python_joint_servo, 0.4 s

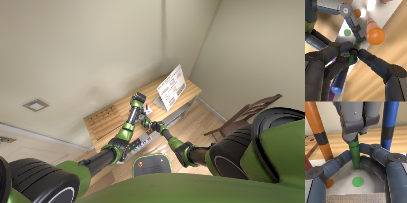R joints -19 2 53 113 -54 -37, 542 48 66, 88 46 -11, 46 -89 0, 8, tips 0 -14 145, 12 11 145, -12 11 146. L joints -25 16 80 -32 -88 -105, 550 52 110, -8 -9 -99, 62 78 -12, 2, tips 0 10 144, 12 -14 146, -12 -4 144. Torso joints 747. Base. Camera 103 -11 939, 53 -8 -84, -15 -99 0
right.servo_j([-0.336, 0.043, 0.921, 1.964, -0.943, -0.638])
right.gripper.move(0.008)
right.move_thumb(0.000, -0.014, 0.145)
right.move_index(0.012, 0.011, 0.145)
right.move_middle(-0.012, 0.011, 0.146)
left.servo_j([-0.432, 0.283, 1.404, -0.564, -1.540, -1.838])
left.gripper.move(0.002)
left.move_thumb(0.000, 0.010, 0.144)
left.move_index(0.012, -0.014, 0.146)
left.move_middle(-0.012, -0.004, 0.144)
torso.move(0.747)
base.move(0.000, 0.000, 0.000)

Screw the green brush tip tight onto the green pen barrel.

right.servo_j([-0.336, 0.045, 0.918, 1.965, -0.943, -0.638])
right.gripper.move(0.000)
right.move_thumb(0.000, 0.008, 0.134)
right.move_index(0.012, -0.009, 0.136)
right.move_middle(-0.012, -0.010, 0.135)
left.servo_j([-0.376, 0.206, 1.509, -0.185, -1.163, -2.801])
left.gripper.move(0.000)
left.move_thumb(0.000, 0.003, 0.142)
left.move_index(0.012, -0.004, 0.143)
left.move_middle(-0.012, -0.002, 0.143)
